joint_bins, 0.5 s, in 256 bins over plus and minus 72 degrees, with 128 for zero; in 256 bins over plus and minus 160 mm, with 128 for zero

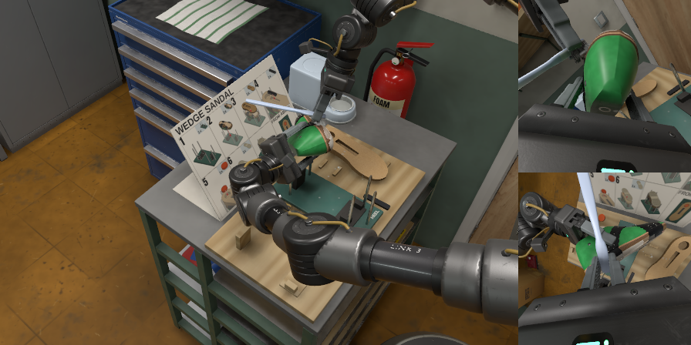R joints 108 21 -107 93 -57 12 -37, 599 -82 342, 17 32 -93, 41 -88 -22, 17. L joints 67 8 -103 42 17 68 -155, 609 -64 260, -24 -97 -1, -57 15 -81, 73. Torso joints 876. Base. Camera 251 726 1096, 36 -56 -74, -85 -53 0

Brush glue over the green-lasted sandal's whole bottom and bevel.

133 141 121 126 127 134 111 0 127 127 129 126 128 129 128 146 129 128 128 128
